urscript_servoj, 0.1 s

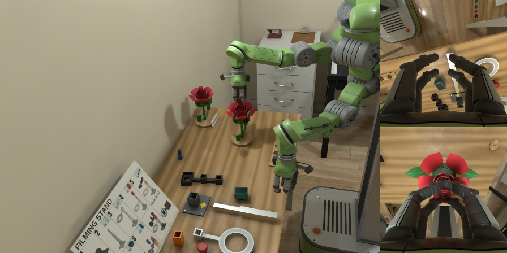R joints -26 19 65 27 125 142 -123, 552 33 248, -1 0 -100, 6 -100 0, 0, tips 18 -4 146, 18 6 147, -18 6 146, -18 -4 146. L joints 56 -31 77 65 123 145 -39, 282 496 165, 0 0 -100, 26 97 0, 18, tips 18 17 147, 18 -17 146, -18 -17 147, -18 17 147. Torso joints 749. Base. Camera 197 1406 1094, 35 -75 -56, -93 -33 -14
servoj([-0.4523, 0.3229, 1.1277, 0.4652, 2.1775, 2.4806, -2.1499]) # right
rq_move(255) # right
set_thumb([0.018, -0.004, 0.146]) # right
set_index([0.018, 0.006, 0.147]) # right
set_middle([-0.018, 0.006, 0.146]) # right
set_ring([-0.018, -0.004, 0.146]) # right
servoj([0.9811, -0.5339, 1.3443, 1.1282, 2.1422, 2.5220, -0.6763]) # left
rq_move(218) # left
set_thumb([0.018, 0.017, 0.147]) # left
set_index([0.018, -0.017, 0.146]) # left
set_middle([-0.018, -0.017, 0.147]) # left
set_ring([-0.018, 0.017, 0.147]) # left
set_torso([0.749])
set_base([0.000, 0.000, 0.0000])

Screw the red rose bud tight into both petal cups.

servoj([-0.4542, 0.3134, 1.1290, 0.4740, 2.1822, 2.4685, -2.1577]) # right
set_thumb([0.018, 0.019, 0.133]) # right
set_index([0.018, -0.028, 0.124]) # right
set_middle([-0.018, -0.025, 0.126]) # right
set_ring([-0.018, 0.028, 0.124]) # right
rq_move(219) # left
set_base([0.000, 0.000, -0.0001])
